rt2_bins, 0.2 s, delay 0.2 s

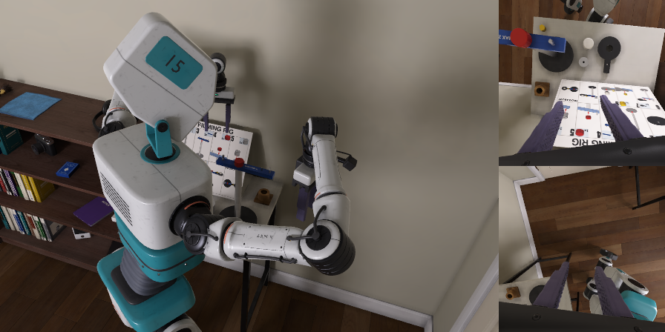R 341 -289 1156, 0 1 -100, -97 -25 0, 48. L 455 295 1071, -4 -4 -100, -72 70 0, 68. Base. Camera -310 -801 1929, 51 60 -61, 78 -63 4

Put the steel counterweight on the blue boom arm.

0 128 128 128 128 128 128 160 111 130 94 126 130 129 120 128 128 128
